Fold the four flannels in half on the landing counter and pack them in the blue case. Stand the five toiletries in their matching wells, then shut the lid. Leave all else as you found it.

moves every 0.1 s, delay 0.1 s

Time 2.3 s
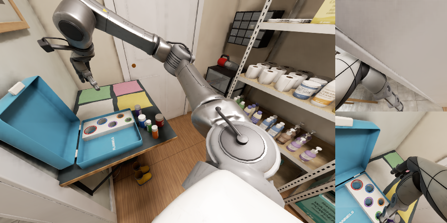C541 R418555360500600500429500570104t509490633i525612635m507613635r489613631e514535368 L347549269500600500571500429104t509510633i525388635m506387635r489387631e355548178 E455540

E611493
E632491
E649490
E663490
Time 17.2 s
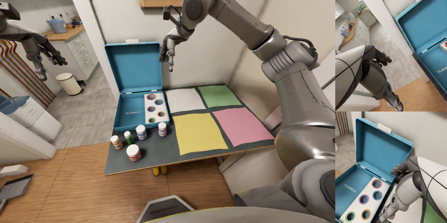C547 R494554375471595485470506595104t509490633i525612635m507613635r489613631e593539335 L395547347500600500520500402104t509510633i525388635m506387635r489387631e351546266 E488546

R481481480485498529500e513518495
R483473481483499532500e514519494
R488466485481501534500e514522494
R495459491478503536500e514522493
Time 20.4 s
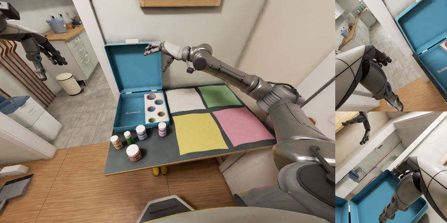C547 R485563392437570533428431509104t509490633i525612635m506613635r489613631e605569327 L395547347500600500520500402104t509510633i525388635m506387635r489387631e351546266 E488546

R550535472494492474500e525483484
R549529470494491476500e522482485
R546523468493491479500e517485487
R543517468493490481500e516487487
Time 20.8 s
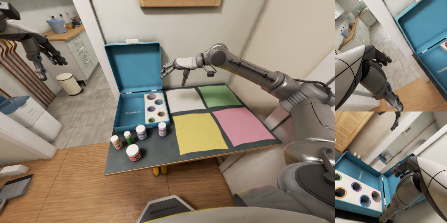C547 R508581380465592520407464505104t509490633i525612635m506613635r489613631e617562319 L395547347500600500520500402104t509510633i525388635m506387635r489387631e351546266 E488546

R540513470494490484500e511488490
R535510473494491486500
R530507475495492488500
R526505479496492490500
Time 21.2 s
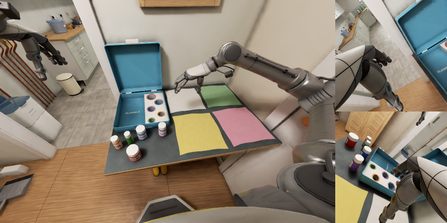C547 R526588366487599507401487494104t509490633i525612635m506613635r489613631e624556313 L395547347500600500520500402104t509510633i525388635m506387635r489387631e351546266 E488546

R521503483496493492500
R515501487497495494500
R511499491498497496500
R506499495
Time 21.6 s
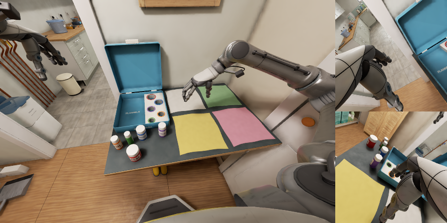C547 R536590358498600501401498485104t509490633i525612635m506613635r489613631e627553310 L395547347500600500520500402104t509510633i525388635m506387635r489387631e351546266 E488546

hold
hold
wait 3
R500498498
hold
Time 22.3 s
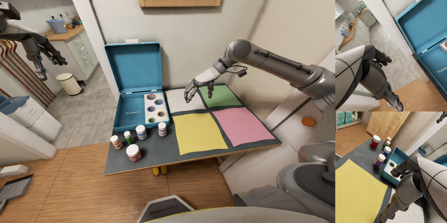C547 R537590357500600500401500484104t509490633i525612635m506613635r489613631e628552309 L395547347500600500520500402104t509510633i525388635m506387635r489387631e351546266 E488546

hold
Rt500501500i500499500m500499500r500499500 L506500496500502500500t500499500i500501500m500501500r500501500e499494497
Rt501504501i500496501m500496500r500496500 L514502493500504500500t501496501i500504501m500504500r500504500e498489494
R500500498t501507500i500493500m500492500r500493500 L523504489500506500500t501493500i500507500m500508500r500508500
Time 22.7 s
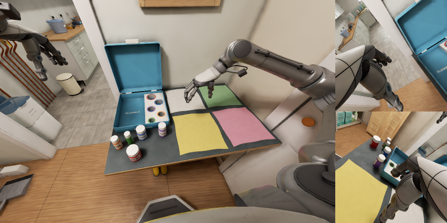C547 R537590357500600500401500484104t509490633i525612635m506613635r489613631e628552309 L396547346500600500519500402104t509510633i525388635m506388635r489387631e351545265 E488546

R500501498t501509500i500491500m500490500r500491500 L531506487500509500500t501491500i500509500m500510500r500510500
R500502499t502510500i500491500m500490500r500490500 L537508485500511499500t502490500i500510500m500510500r500510500
R500502500t502510500i500491500m500490500r500489500 L541509484500512499500t502490500i500509500m500510500r500510500
R500502499t502510500i500490500m500490500r500489500 L543510483500512500500t502490500i500510500m500510500r500510500
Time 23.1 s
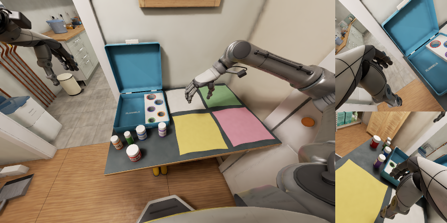C547 R537591357500600500401500484084t510501634i525601635m506601635r489602631e628553309 L409550341500600500506500400084t510499634i525399635m506399635r489398631e351544266 E488546

R500502498t502510500i500489500m500489500r500489500 L543510484500512500500t502490500i500510500m500511500r500510500
R501502499t500506500i500498500m500498500r500495500 L543511485500512499500t500494500i500502500m500502500r500505500
R501502499500500499500t501522498i499489499m500494499r500496500 L543512485500513499500t501478498i499511499m500506499r500504500
R500503499t500501500i500498500m500498500 L542512486500513499500t500499500i500502500m500502500
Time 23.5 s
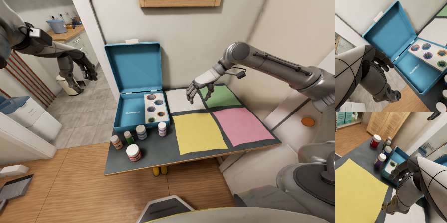C547 R537592357500600500401500484061t512513634i525590636m506590635r489589631e628553309 L428555335499600500488500401061t512487634i525410636m506410635r489410631e354547273 E488546

R499503499t500506500i500495500m500496500 L542512487499512499500t500494500i500505500m500504500r500502500
R499503499t499492500i501502500m500499500 L542513488499512500500t499508500i501498500m500501500
R500503498t499495500 L541513489500512500500t499505500e522514528
R500502498 L534511490500511499500i500498500e532540534
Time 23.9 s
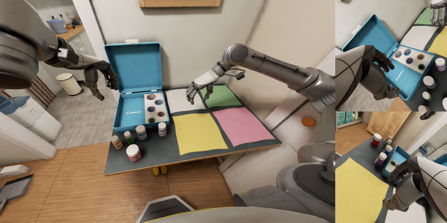C547 R537594357501600500401501484050t514520634i525585635m506586635r489588631e627554309 L446561329499600500469500405049t514480634i525415635m506414635r489412631e361550284 E488546

R500501499 L526509493500508499500e553574543
R499501500 L521509495500507500500e564575539
R500502499 L524509495499507500500e550547525
R500502498 L532511493499509500500e538525517
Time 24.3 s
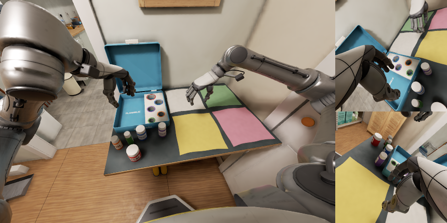C547 R537595357501600500401501484055t513515634i525586635m506586635r489587631e627554309 L459565326500600500456500410055t513485634i525413635m506414635r489412631e382574300 E488546

R499502498 L538514491500512501500e537521514
R499503499500499500500 L540516491501513500500e530515510
R499504499 L541516493501512500500e511498507
R499504499 L540517495500513500500e498482506
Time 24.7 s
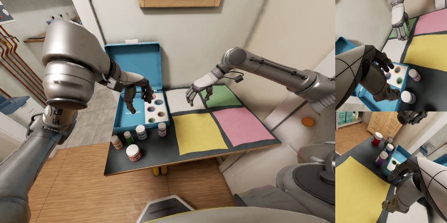C547 R537597357500600500401500483055t513515634i525586635m506586635r489587631e627555309 L475571324500600500442500418055t513485634i525413635m506414635r489412631e397582307 E488546

R499503499 L538516495500513499500e494477505
R499504498 L538517495500513498500e506489506
R499505498 L539518496500513498500e520504507
R500505499 L540520497500513499500
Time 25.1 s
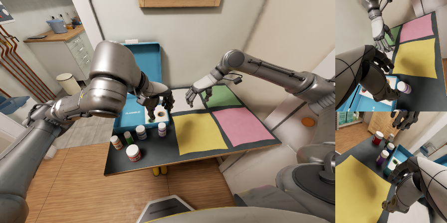C547 R537599357501600500401500483055t513515634i525586635m506586635r489587631e627556309 L493579322499600500427499432055t513485634i525413635m506414635r489412631e400575310 E488546

R500505499 L539520498500514499500
R499506498 L538520498500514499500
R499506498 L538521498500514499500
R499505499 L539522499501513498500
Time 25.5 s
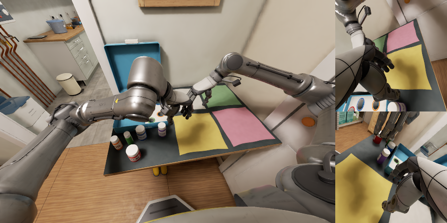C547 R537602357500600499401500483055t513515634i525586635m506586635r489587631e627557308 L511588321499600499414499448055t513485634i525413635m506414635r489412631e412579313 E488546

R499506499 L539523500501513498500
R499507499 L539524500500514499500e525506502
R499506498 L536522501500513499500e520494505
R499505498 L532520502501511499500e519495504
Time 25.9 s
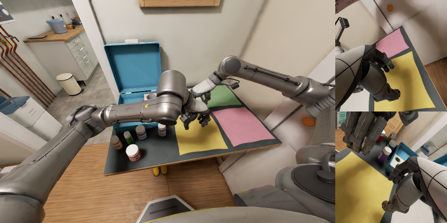C547 R537605357501600500401500483055t513515634i525586635m506586635r489587631e627559308 L529599320499600500405499468055t513485634i525413635m506414635r489412631e424583314 E488546

R499504499 L526517502501509499500e518500502
R499503499 L520513502500507499500
R499502499 L512508502500504499500
L504503500500502499500
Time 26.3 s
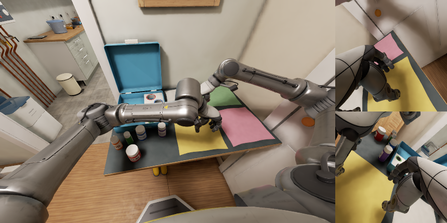C547 R537607357500600500401500483055t513515634i525586635m506586635r489587631e627560308 L541607321499600500402499482055t513485634i525413635m506414635r489412631e432581316 E488546

hold
hold
hold
hold
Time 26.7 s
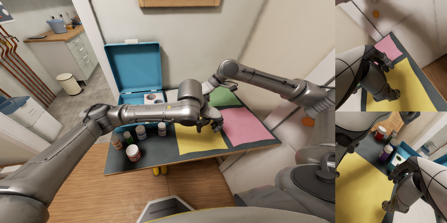C547 R537608357500600500401500483055t513515634i525586635m506586635r489587631e627560308 L542608322500600500401500484055t513485634i525413635m506414635r489412631e433582316 E488546

hold
L499498499
hold
hold
L499499498
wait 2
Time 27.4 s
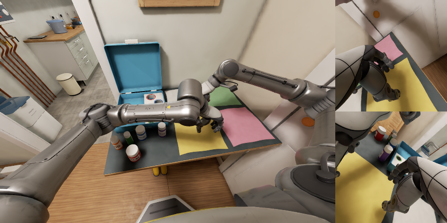C547 R537608357500600500401500483055t513515634i525586635m506586635r489587631e627560308 L542607321500600500401500484055t513485634i525413635m506414635r489412631e433582316 E488546

Le496487504
Le491469509
Le491461510
Le492460508
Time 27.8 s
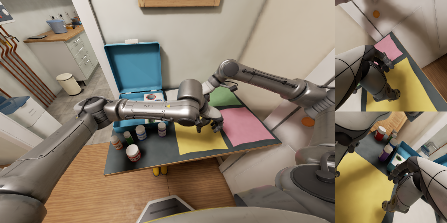C547 R537608357500600500401500483055t513515634i525586635m506586635r489587631e627560308 L542607321500600500401500484055t513485634i525413635m506414635r489412631e431575318 E488546

Le494462506
Le496476503
hold
hold
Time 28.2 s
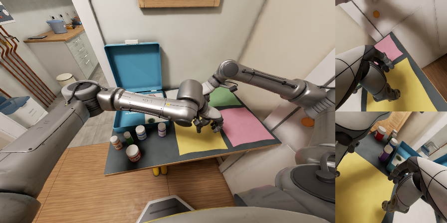C547 R537608357500600500401500483055t513515634i525586635m506586635r489587631e627561308 L542608321500600500401500484055t513485634i525413635m506414635r489412631e429561320 E488546

hold
Re500496501
Re500485502
Re499475503
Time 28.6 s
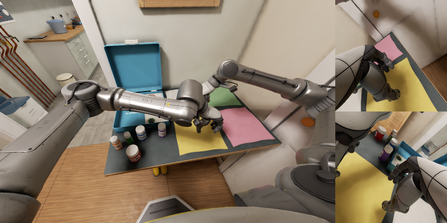C547 R537608357500600500401500483055t513515634i525586635m506586635r489587631e627559308 L542608321500600500401500484055t513485634i525413635m506414635r489412631e429560320 E488546

Re499474503
Re498476502 Le499500500
Re497476502
hold
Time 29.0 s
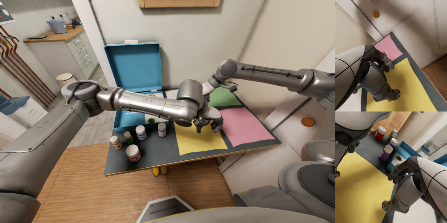C547 R537608357501600500401501483055t513515634i525586635m506586635r489587631e627548309 L542607321500600500401500484055t513485634i525413635m506414635r489412631e429560321 E488546

hold
hold
hold
R499502498 L499503499
R499507499 L499507499
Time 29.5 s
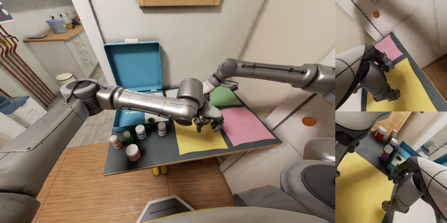C547 R537607357500600500401500483055t513515634i525586635m506586635r489587631e626543309 L542607321500600500401500484055t513485634i525413635m506414635r489412631e429559321 E488546

R499512499 L498512498
R500516499 L498516498
R500520499 L499520499
R499522499 L498523499
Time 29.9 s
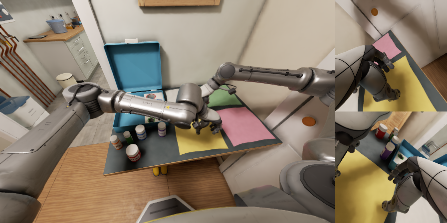C547 R537612357501600500401500483055t513515634i525586635m506586635r489587631e626546309 L542612321500600500401500484055t513485634i525413635m506414635r489412631e429563320 E488546

R500523499501501500500e498509503 L498524498
R500522499 L498523498
R500521499 L499521498
R499518499 L499518498
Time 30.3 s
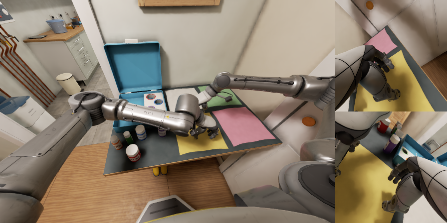C547 R537623357500600500401500484055t513515634i525586635m506586635r489587631e626550310 L542623321500600500401500484055t513485634i525413635m506414635r489412631e428571318 E488546

R499513499 L499513499
R499508499 L498509499
R499503499
hold
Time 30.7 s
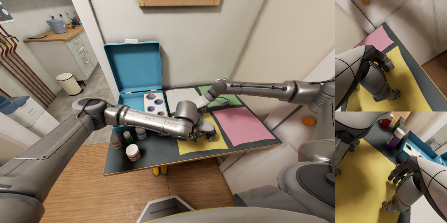C547 R537629357500600500401500484055t513515634i525586635m506586635r489587631e625554311 L541629321500600500401500484055t513485634i525413635m506414635r489412631e428576317 E488546

hold
hold
R500500499 L500500499
hold
R499501499 L499500499
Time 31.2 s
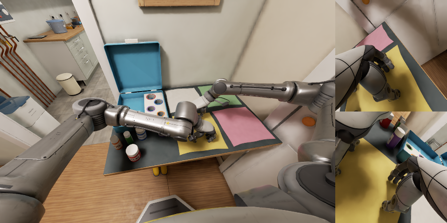C547 R537630357500600500401500484055t513515634i525586635m506586635r489587631e625554311 L541630321500600500401500484055t513485634i525413635m506414635r489412631e428576317 E488546

R499502499 L499500499
R499502498
R499502498 L499500498
R500502499 L499500498
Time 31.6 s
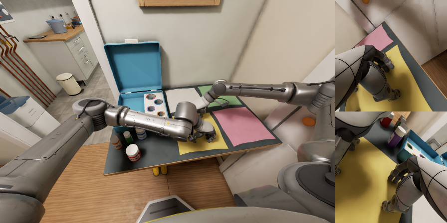C547 R537631357500600500401500484055t513515634i525586635m506586635r489587631e625555311 L541630321500600500401500484055t513485634i525413635m506414635r489412631e428576317 E488546

R500502499 L499500499
R500502499500500500500 L499501499
hold
Rm500500501
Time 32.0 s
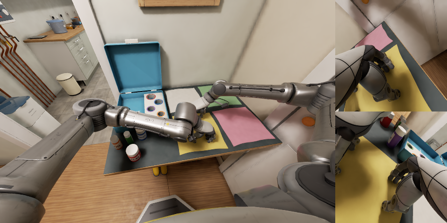C547 R537631357500600500401500484056t513515634i525586635m506586635r489587631e625555311 L541631321500600500401500484055t513485634i525413635m506414635r489412631e428577317 E488546

hold
Rm500501501
Ri499500501
hold
Rt500501501
Ri499501500 L500500500
L500501500
L499501499
Rt500499500
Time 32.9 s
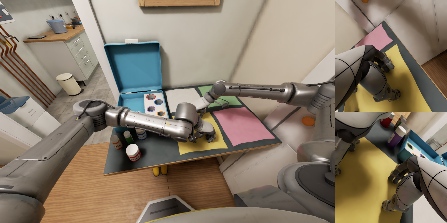C547 R537631358500600500401500484055t513515635i524587636m506587635r489587631e625555311 L541631321500600500401500484055t513485634i525413635m506414635r489412631e428577317 E488546

R499502499t500499499 L499501499
hold
L499501499
Ri500501500
L499502499
Lm500499500
Rm500502501 Li501501500m500499501
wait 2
Rt501504501i500497500m500497501r500497500 Lt501496500i500503500m500503500r500503500
Rt501505500i500495500m500495500r500495500 L499502499500500500500t501495500i500505500m500505500r500505500
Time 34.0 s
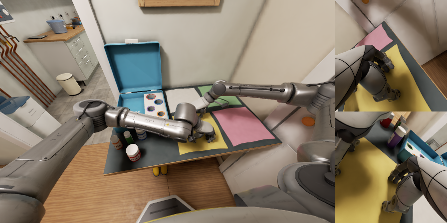C547 R537631358499600500401499484055t513514634i525586636m506586635r489587631e625555311 L541631322500600500401500483055t513486634i525413635m506414635r489412631e428578317 E488546

R500502499t501505500m500495500r500495500 Lr500505500
Rt501505500i500495500m500494500r500495500 Li500505500m500505500r500505500
Ri500494500r500495500 Lt501495500i500505500m500505500r500505500
R501503499t501504500m500499500r500495500 Lr500505500
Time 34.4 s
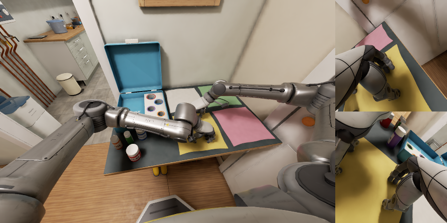C547 R537631358499600500401499484048t513519634i525582636m507584636r489582631e625555311 L542631322501600500401501484051t513484634i525416635m506417635r489418631e428578317 E488546

Rt501504500i500494500r500495500 Lt501496500i500505500m500505500r500505500
Rt501505500i500493500r500495500 Lt501496500i500505500m500505500r500505500
Ri500498500r500495500 Lt501495500i500506500m500505500r500505500
R501503499t501505500i500498499r500495500 Li500506500m500501500r500505500
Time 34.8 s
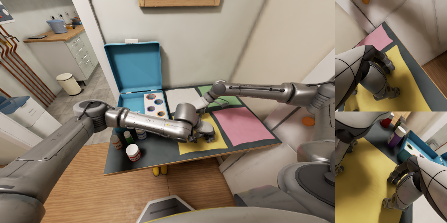C547 R537631358499600500401499484044t514522634i525580636m507584636r489575631e625555311 L542631322501600500401501484045t514480634i525419636m507419636r489425631e428578317 E488546

Rt501505500r500495500 L498502499t501495500i500507499r500505500
R501502498r500495500 Li500502499r500505500
Rt501505500i500499500r500495500 Lt501495500r500505500
R500503498t501506500m500499500r500495500 Lr500505500
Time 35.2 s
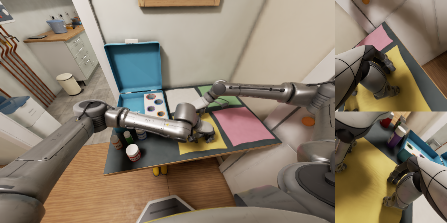C547 R537631358500600500401500484041t514525635i525579635m507585636r489568631e625555311 L542631322501600500401501484039t514477634i525424635m507419636r489431631e428578317 E488546

Rr500495500 Lt501495500r500505500
Rt501504499i500498500r500504500 Lt501494500r500505500
Rt502522494i499488498m499493499r500512500 Lr500505500
R500502498t505539485i498478494m499487497r500511500 L499501499t500496499r500496500
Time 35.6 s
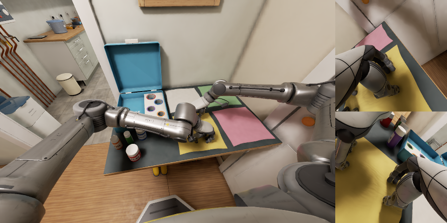C547 R537631358500600501401500484041t514525635i525579636m507585636r489564631e625555311 L541631322500600500401501484039t514476635i525422635m507419636r489438631e428578317 E488546

R501502499t506545477i497471490m499484495 Lt502478494i499510498m500507498r500487500
Rt503529483i498480492m500485496r500498500 Lt504462485i498520494m500513496
Rt495477509i501507503m501504502r500498500 L499499499t506456478i497525491m499516495
Rt496479510i502504503m501505504r500495500 Lt503471484i498519493m499513496r500501500
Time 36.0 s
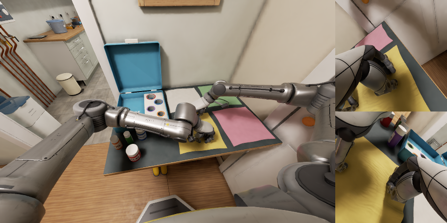C547 R537632357500600500401500484000t521558624i523564632m506569631r489574631e625555311 L541631321500600500401500484008t518454629i524433633m507425634r489429631e428578317 E488546

Rt497484508i501503502m500501503r500495500 Lt501482490m500508498r500504500
Rt499498503i501501502r500495500 Lt501482490i498519493m500505499r500505500
Rt500501501i500499501m500497501r500495500 Lt501481489i497521492m500504500r500505500
Rt500503501i500497501m500496501r500495500 Lt501480488i497522492m500504500r500505500
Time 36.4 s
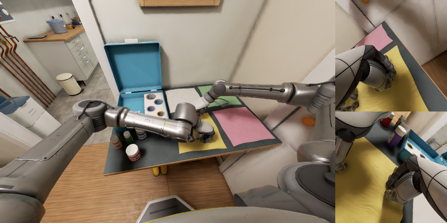C547 R537631358500600500401500484012t517541634i524566635m506571635r489568631e625555311 L541631321500600500401500483000t521442625i525436633m506439630r489431631e428578317 E488546

Rt501504500i500496500m500495500r500495500 Lt502479487i498524491m500504500r500504500
Rt501505500i500494500m500494500r500494500 Lt496520508i502495502m500492505r500501500
Rt501506499i500494499m500494499r500494500 Lt497517508i503497502m500495505r500504500
R499502498t500501499i500494500m500494499r500494500 Lt497514507i503500502m500499504r500505500
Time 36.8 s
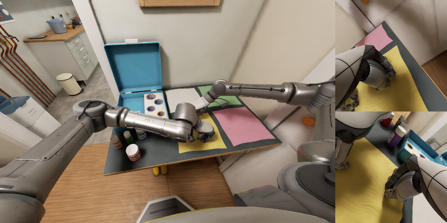C547 R537631358500600500401500484007t517542635i525562636m506567636r489562632e625555311 L541631322500600500401500483000t520443627i522435635m506440632r489436632e428578317 E488546

Ri500495500m500494499r500494500 Lt499504502i501503501r500506500
R499501498i500495500m500495500r500494500 Lt500499501i500506500m500505500r500506500
Ri500494499m500495500 Lt500498500i500508499m500506499r500506500
R500502499m500495500 Li500509499m500506499r500506500
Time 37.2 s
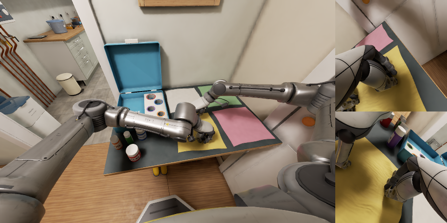C547 R537631357500600500401500484000t517542634i525556636m507561635r489554632e625555311 L541631322501600500401501483003t517457634i525435637m506440636r489442632e428577317 E488546

Rm500494500 Lt500497500i500508499m500505500
Rt501513496i498493498m500496498 Li500508498m500504500
R501502499t503528488i496485493m499492495 Lt501497500i499507498m500504500
Rt504532485i495482492m499491495 Lt501495500i499505499
